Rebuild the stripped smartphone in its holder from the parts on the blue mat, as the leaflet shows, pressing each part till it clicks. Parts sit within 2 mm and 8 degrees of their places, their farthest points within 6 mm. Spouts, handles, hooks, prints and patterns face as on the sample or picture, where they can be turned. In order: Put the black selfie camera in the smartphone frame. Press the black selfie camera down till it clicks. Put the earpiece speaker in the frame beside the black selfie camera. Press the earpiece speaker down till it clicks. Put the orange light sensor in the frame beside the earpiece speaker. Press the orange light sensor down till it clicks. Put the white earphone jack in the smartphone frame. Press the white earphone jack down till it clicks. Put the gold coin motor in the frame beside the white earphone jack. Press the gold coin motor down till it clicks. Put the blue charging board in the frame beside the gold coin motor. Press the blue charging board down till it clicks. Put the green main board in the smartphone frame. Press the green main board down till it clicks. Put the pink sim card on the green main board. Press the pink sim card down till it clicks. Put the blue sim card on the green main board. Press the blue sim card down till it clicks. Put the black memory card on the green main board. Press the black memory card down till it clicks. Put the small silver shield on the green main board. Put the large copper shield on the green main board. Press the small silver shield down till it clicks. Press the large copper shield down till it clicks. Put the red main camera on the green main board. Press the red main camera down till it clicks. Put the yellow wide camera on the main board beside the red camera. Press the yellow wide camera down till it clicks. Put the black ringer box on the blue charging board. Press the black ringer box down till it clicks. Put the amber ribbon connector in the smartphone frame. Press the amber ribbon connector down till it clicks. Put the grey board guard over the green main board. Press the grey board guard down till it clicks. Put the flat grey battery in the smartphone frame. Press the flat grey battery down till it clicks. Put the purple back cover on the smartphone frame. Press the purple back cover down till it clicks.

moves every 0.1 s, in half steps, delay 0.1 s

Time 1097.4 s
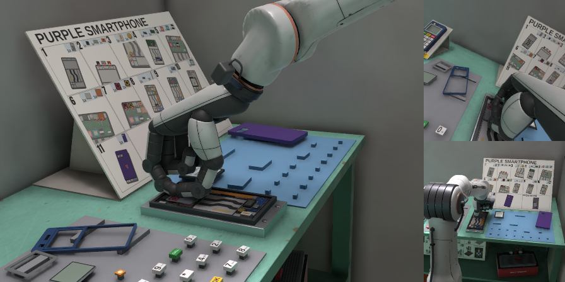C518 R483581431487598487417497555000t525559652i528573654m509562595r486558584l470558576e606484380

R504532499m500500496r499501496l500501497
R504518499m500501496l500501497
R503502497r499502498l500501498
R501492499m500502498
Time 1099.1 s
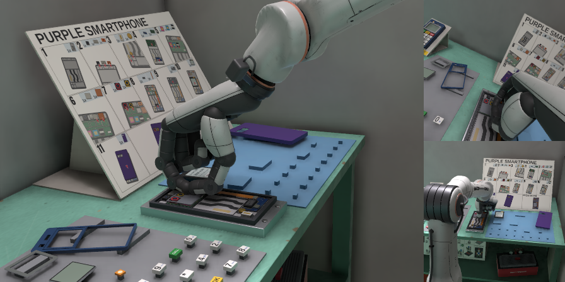C518 R488580434488598486417498555000t524559653i527573655m509564589r486561580l469559572e609483379

R504504502
R503508500
R501514499
R501522499
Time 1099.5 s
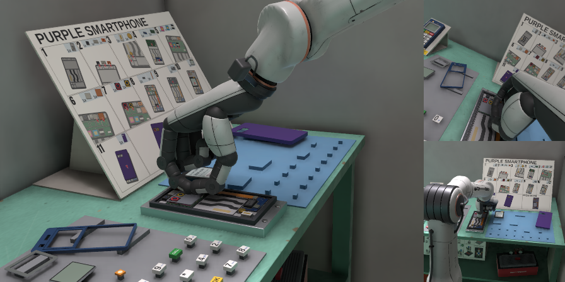C518 R488581434488598486417497555000t524559653i527573655m509564589r486561580l469559572e609483379

R501536499
R503548500
R504548499
hold
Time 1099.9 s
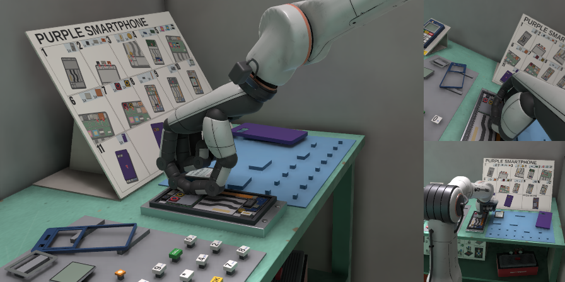C518 R488581434486598487417496555000t524558651i528572654m509564589r486561580l469559572e609483379

hold
R504550496
hold
R503538497
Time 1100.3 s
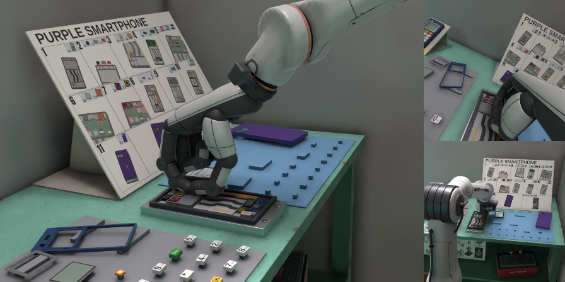C518 R488581434487598487417496556000t525558651i528572654m509564589r486561580l469559572e609483379

R503522497
R503506497
R503488497
R503470497
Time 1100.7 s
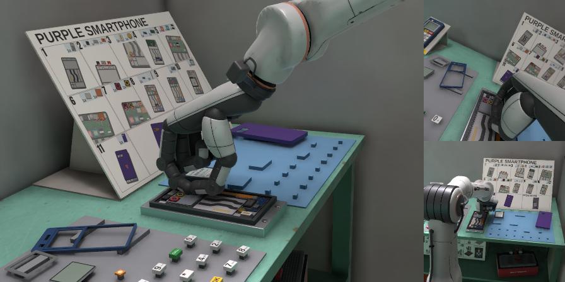C518 R488581434488598486417498555000t524559652i527573655m509564589r486561580l469559572e609483379

R501456499
R501470501
R501490501
hold
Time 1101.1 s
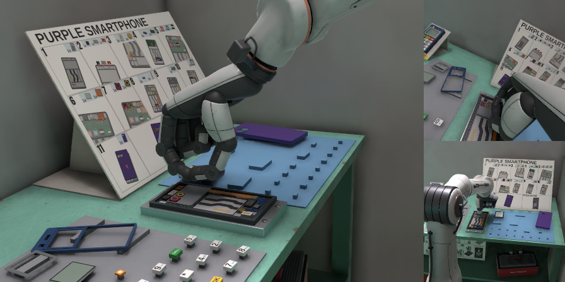C518 R488575434488598486417498555000t524559653i527573655m509564589r486561580l469559572e611483378

hold
R506488503500496500500
R508478509503490500500t503515492i503485491m500501497r500501497l500501498
R515474519506482500500t502510495i502490494m500501496l500501497
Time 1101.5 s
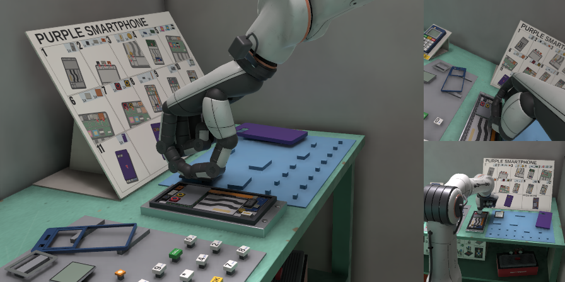C518 R489573435488598486415498553000t524559653i527573655m509564589r486561580l469559572e611483378

R522476526506474500500t502505497i502495496r500501497
R526480533504472499500t501500499i501499499m500501497r500501497l499501498
R526486536504472499500t500497500i499502500m500500501r499501500l500501500
R527490537504472499500m500498505r500499504l501499504
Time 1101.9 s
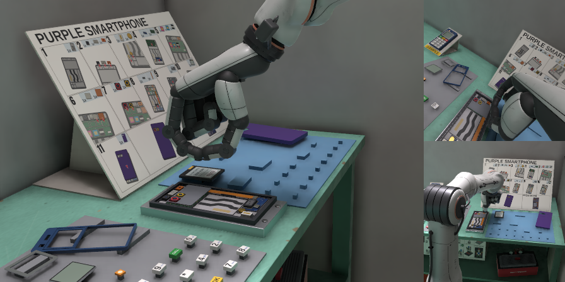C518 R494568442492599489406496534000t524557653i528574656m509566584r486562576l467561569e611483381

R527490540506472500500t500498500m500497508r500498506l502497506
R527494540506472497500t500503499i500497499m500498508r500498507l502497506
R526496539506472497500t502512495i502489494m500499506l501498504
R525498540506472497500t503519490i503482489m500500501r500500501l500500501
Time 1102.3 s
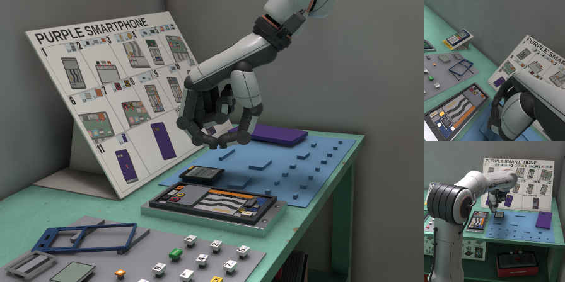C518 R499567450495600492401496515000t524556653i528574656m509563593r486560583l469558575e610484384

R523498539504472496500t503516491i503485490m500501496r500501496l500501497
R522500540506472494500t502510494i501490493m500500496r500501496
R522500540507472496500t502505496i502495496m500501496r500501496l500501497
R520500539504474496500t501500499i500499499m500501496r500501497l500501497
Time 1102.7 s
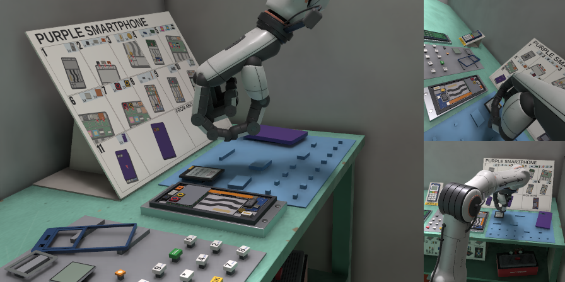C518 R504567459499600496400498493000t524559652i531572654m509563591r486561580l469559573e606486392

R519502537504474496500t499495501i495505502m500501496r499501497
R516508537506474494500i498505502m500501499r499501499l501501500
R515512533506476494500m500499504r500499503l501499503
R511514523504484496500t501507497i501494496m500499507r500498506l501498505
